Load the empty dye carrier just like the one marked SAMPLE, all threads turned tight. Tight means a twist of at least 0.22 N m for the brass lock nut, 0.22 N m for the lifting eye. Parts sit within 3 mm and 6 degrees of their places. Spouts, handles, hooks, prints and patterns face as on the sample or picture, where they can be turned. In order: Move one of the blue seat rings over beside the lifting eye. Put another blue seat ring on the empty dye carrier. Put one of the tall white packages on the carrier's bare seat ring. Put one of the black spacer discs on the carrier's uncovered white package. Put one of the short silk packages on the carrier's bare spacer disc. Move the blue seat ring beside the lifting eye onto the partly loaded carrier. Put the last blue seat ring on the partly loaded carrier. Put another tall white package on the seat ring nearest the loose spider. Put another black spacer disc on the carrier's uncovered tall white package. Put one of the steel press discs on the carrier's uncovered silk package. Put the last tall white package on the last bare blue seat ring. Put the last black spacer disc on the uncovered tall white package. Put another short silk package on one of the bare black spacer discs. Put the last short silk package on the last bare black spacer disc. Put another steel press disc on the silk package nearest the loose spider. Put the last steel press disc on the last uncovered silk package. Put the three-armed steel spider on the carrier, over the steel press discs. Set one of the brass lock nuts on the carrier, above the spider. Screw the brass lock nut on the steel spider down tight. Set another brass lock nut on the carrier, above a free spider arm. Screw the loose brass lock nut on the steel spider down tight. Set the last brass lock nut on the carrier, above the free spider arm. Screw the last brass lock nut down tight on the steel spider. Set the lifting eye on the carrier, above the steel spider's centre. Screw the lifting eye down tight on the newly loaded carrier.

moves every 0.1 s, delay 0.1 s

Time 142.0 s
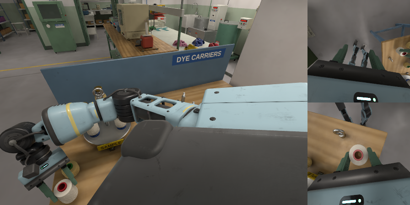C539 R431622295538587468435500424050e481570342 L403567203499600500510500599064e410533129 E434538

R543472521499512499508
R543474522500513499500
R543475522500514499500
R544475522499514499500
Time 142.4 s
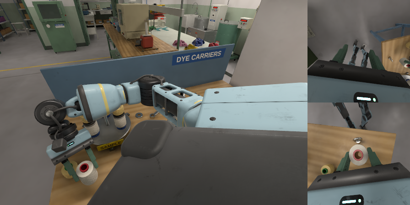C539 R449610304532587462424500436050e501566356 L403567203499600500510500599064e410533128 E434538

R544476522499513499500e557481518
R544477523500513499500e561478514
R543477522500514499500
R543477522500514500500
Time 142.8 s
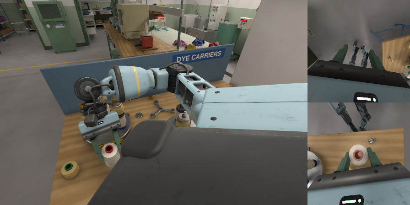C539 R468600313524587456412500452050e526558364 L403567203500600500510500599064e410533128 E434538

R544478523500513500500
R544478523499513499500
R543478523499513499500
R543479523500513500500
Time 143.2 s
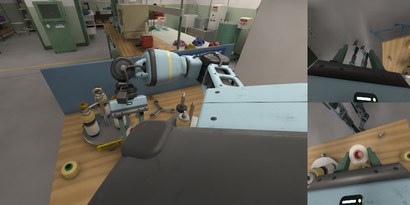C539 R486590323514587452404500471050e554549363 L403567203499600500510500599064e410533128 E434538

R544480523500513500500
R544480524500513499500e554484470
R544480524500513499500e547488468
R544481524500513500500
